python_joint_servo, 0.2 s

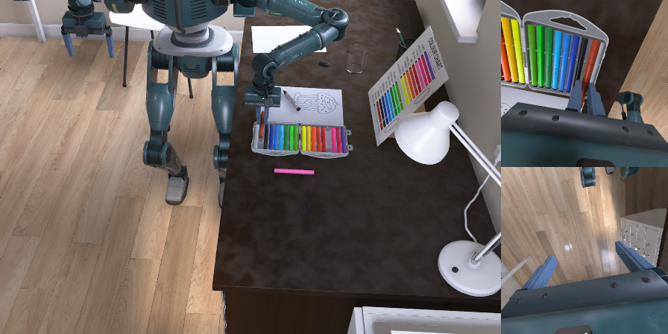R joints 114 52 -88 108 -69 105 -120, 400 -221 1064, -1 -1 -100, 0 100 -1, 110. L joints 68 67 -79 117 79 -85 -131, 389 290 820, 0 -1 -100, -2 -100 1, 11. Torso joints 328. Base. Camera 1757 321 1937, -72 -4 -70, -6 100 1
right.servo_j([1.986, 0.899, -1.531, 1.888, -1.199, 1.840, -2.098])
right.gripper.move(0.110)
left.servo_j([1.194, 1.174, -1.386, 2.047, 1.370, -1.482, -2.291])
left.gripper.move(0.011)
torso.move(0.328)
base.move(0.000, 0.000, 0.000)

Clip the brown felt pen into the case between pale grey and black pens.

left.servo_j([1.147, 1.163, -1.409, 2.032, 1.313, -1.429, -2.277])
left.gripper.move(0.007)
